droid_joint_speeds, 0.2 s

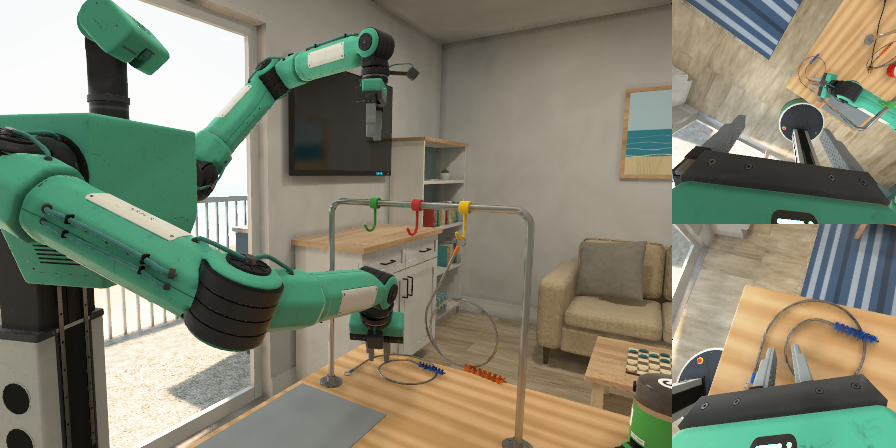R joints 68 7 -92 77 -100 53 -23, 575 170 34, 0 50 -87, 100 1 1, 22. L joints -23 140 39 92 135 -92 30, 536 326 532, 0 0 -100, 0 -100 0, 110. Torso joints 728. Base. Camera 676 -753 433, -21 97 -12, 98 21 1

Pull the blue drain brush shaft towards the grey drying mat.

[-0.04, 0.00, 0.00, -0.04, 0.00, -0.04, -0.05, 0.80, 0.00, 0.00, 0.00, 0.00, 0.00, 0.00, 0.00, 0.00, 0.000, 0.000, 0.000, 0.00]
